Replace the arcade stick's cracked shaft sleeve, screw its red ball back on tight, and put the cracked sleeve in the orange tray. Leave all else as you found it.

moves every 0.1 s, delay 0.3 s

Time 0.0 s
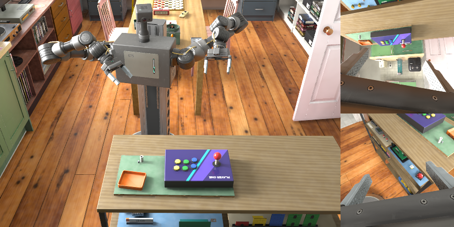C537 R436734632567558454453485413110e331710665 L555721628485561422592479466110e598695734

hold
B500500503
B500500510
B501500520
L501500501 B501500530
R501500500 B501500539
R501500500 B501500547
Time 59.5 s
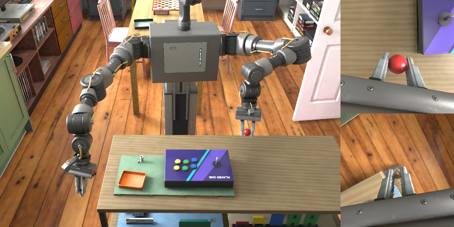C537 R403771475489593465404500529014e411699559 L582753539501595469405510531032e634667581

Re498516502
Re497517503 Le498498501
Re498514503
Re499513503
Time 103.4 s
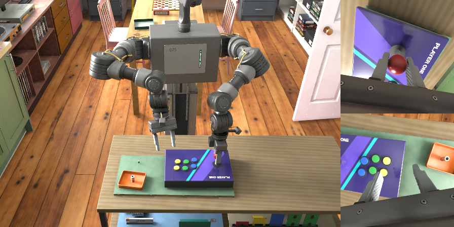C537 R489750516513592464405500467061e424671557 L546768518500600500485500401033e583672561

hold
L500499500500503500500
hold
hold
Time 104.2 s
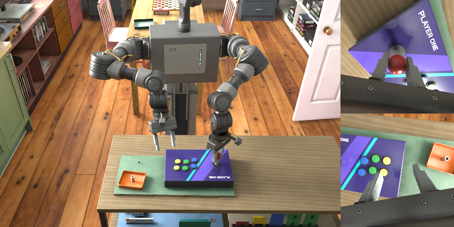C537 R489750516513592464406500467061e424671557 L546768518500600500430500428033e581669562

L500501501500443500500
L500500500500441500500
L500500500500440500500
L500500500500441500500
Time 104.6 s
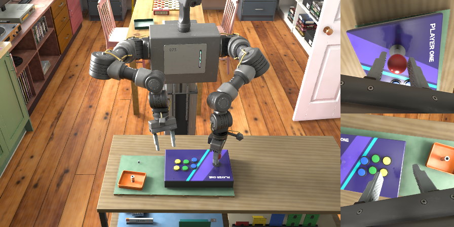C537 R489750516513592464406500467061e424671557 L546768518500600500469500405043e583671561

L500500500500441500500
L500500501500440500500e503507499
L500500501500440500500e502501500
L500500500500440499500e499500500
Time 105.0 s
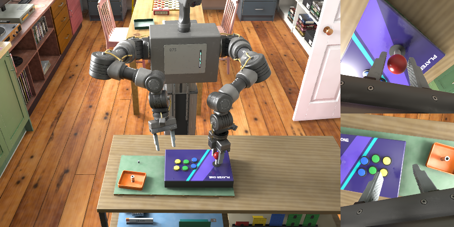C537 R489750516513592464405500467061e424671557 L546768518500600500548500412043e586677560

L500499500500440499500e499500500
L500500500500440500500e501502500
L500500500500441500500e500500500
L500500500500440500500e500501500
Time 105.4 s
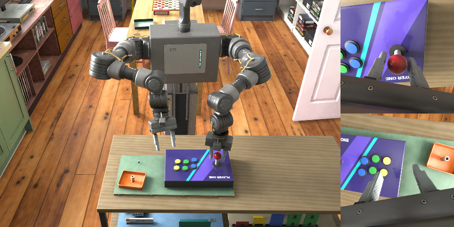C537 R489750516513592464405500467061e424671557 L546768518500600500597500477043e587679560

L500499500500440500500e500500500
L500500501500440500500e499499500
L500500501500441500500e499498500
L500500501500440500500e499499500
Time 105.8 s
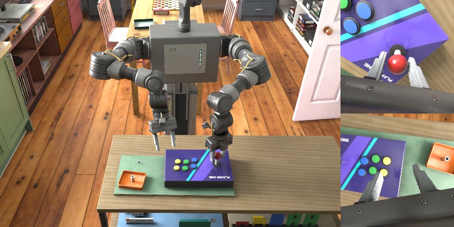C537 R489750516513592464405500467061e424671557 L546768518500600500577500564043e587679560

L500500500500439500500e500500500
L500500500500440500500e500501500
L500500500500441500500e500500500
L500500500500441500500e500501500
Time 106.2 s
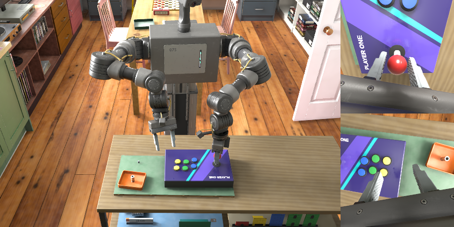C537 R489750516513592464406500467061e424671557 L546768518500600500515500599043e586679560

L500499500500440500500e500500500
L500500500500440500500e500500500
L500500500500440500500e501501500
L500500501500444500460
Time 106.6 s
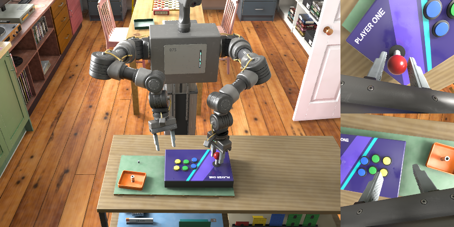C537 R489750516513592464406500467061e424671557 L546768518500600500430500572043e586679560

L500500501500465500460
L500500500500491500460
L500499500500523500460
L499499500500546500500e497488502
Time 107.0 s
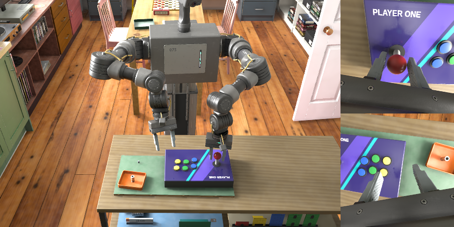C537 R489750516513592464405500467061e424671557 L546768518500600500401500512043e587680559

L499499500500558500500
L499499500500561500500
L499499500500560500500e494486502
L499499500500560500500
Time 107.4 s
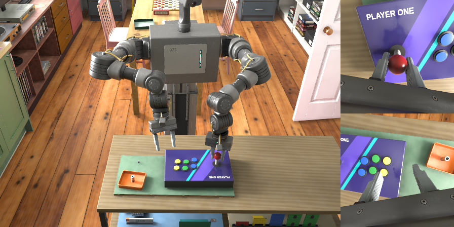C537 R489750516513592464406500467061e424671557 L546768518500600500417500555032e586678560

L499499500500560500500
L499499500500560500500
L499499500500560500500e497495501
L499499500500560500500e499499500
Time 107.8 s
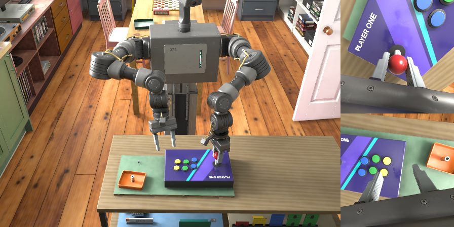C537 R490750516513592464406500467061e424671557 L546768518500600500485500599032e584673561

L499499500500560500500e500501500
L499499501500560500500e500500500
L499499501500560500500e499502499
L499499501500560500500
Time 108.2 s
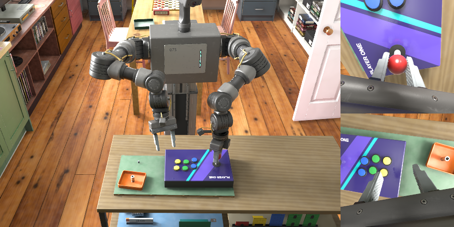C537 R490750516513592464406500467061e424671557 L546768518500600500555500584032e583671561

L499499501500561500500e498499500
L499499501500561500500e500500500
L499499501500560500500e499502499
L500499501500560500500e500500500
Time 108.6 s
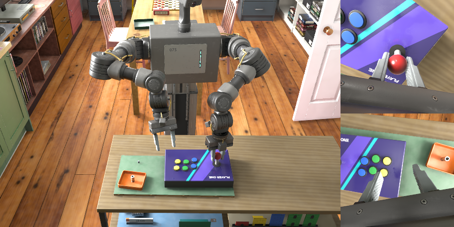C537 R490750516513592464405500467061e424671557 L546768518500600500599500516032e583671561

L500499501500560500500e499502499
L500499501500560500500e501503499
L500499500500559500500
L500499500500560500500e498499500
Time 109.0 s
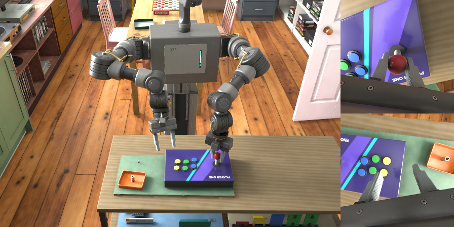C537 R489750516513592464405500467061e424671557 L546768518500600500571500429032e583671561

L500499500500560500500e500501500
L500499500500560500500
L500499500500561500500
L500499500500556500500
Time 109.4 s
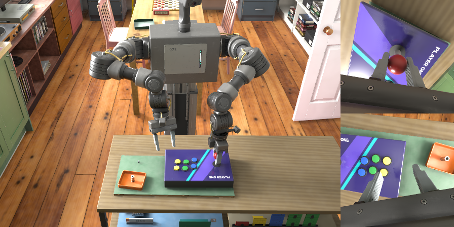C537 R489750516513592464405500467061e424671557 L546768518500600500507500400032e583671561

L500499500500538500500
hold
hold
hold
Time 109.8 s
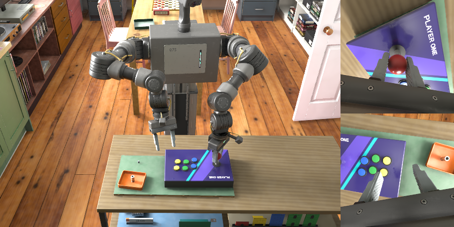C537 R489750516513592464405500467061e424671557 L546768518500600500431500427032e580668562

L500499500500496500511
L500499500500489500500
L500499500500471500500
L500499500500453500500
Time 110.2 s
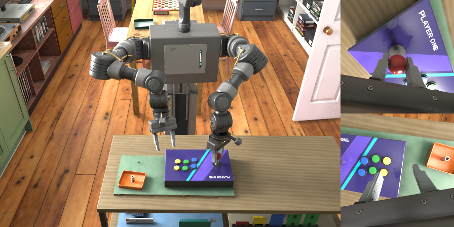C537 R489750516513592464406500467061e424671557 L546768518500600500429500429032e580668562

L500501500500442500500
L500501501500441500500
L500500500500440500500
L500500500500440500500
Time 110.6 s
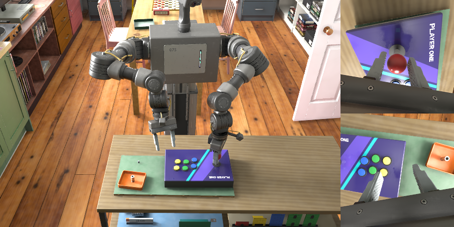C537 R489750516513592464405500467061e424671557 L546768518500600500468500405043e582670561

L500500500500441500500
L500500501500441500500
L500500501500440499500e502507499
L500500500500440499500e500502500
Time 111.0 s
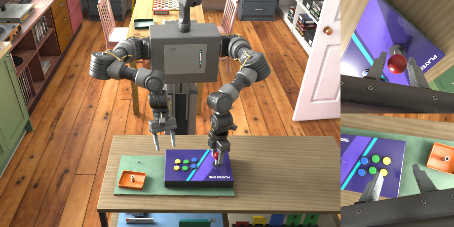C537 R489750516513592464405500467061e424671557 L546768518500600500557500418043e586677560

L500500500500440500500e500500500
L500500500500440500500e500500500
L500500500500441500500e500501500
L500500500500441500500e500500500
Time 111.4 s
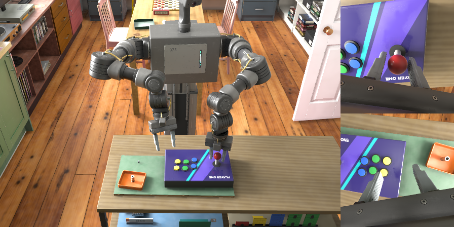C537 R489750516513592464405500467061e424671557 L546768518500600500597500477043e586679560

L500500501500441500500e500500500
L500499501500439500500e501501500
L500500501500440500500e500500500
L500500500500440500500e500500500
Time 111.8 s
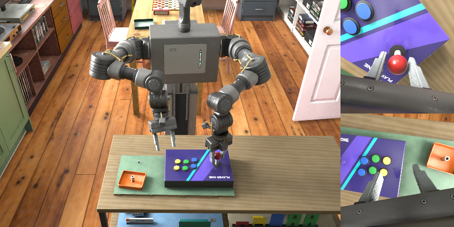C537 R489750516513592464405500467061e424671557 L546768518500600500577500564043e586679560

L500500500500440500500e500500500
L500500500500440500500e498498500
L500499500500440500500e499499500
L500499500500440500500e500500500
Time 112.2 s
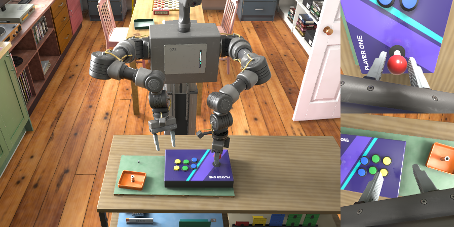C537 R489750516513592464405500467061e424671557 L546768518500600500505500600043e587680560

L500500500500441500500e500501500
L500500500500440500500e500501500
L500500500500440500500e500501500
L500500500500445500460e501501500
